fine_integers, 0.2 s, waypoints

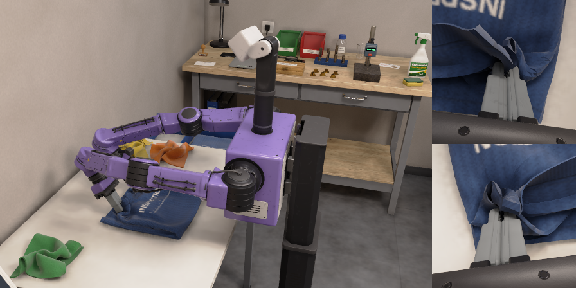R 549 -81 184, -53 -4 -85, 1 100 -5, 4. L 533 85 184, -53 4 -85, 1 100 5, 4. Base. Camera -153 1323 1159, 23 -86 -46, -96 -27 2
54891,-8128,18401,-346,-25791,634,406,53287,8462,18383,65,-25825,-632,388,0,0,0

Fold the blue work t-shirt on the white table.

55018,-8224,18266,-321,-25828,626,607,53393,8480,18308,20,-25991,-668,0,71,0,4
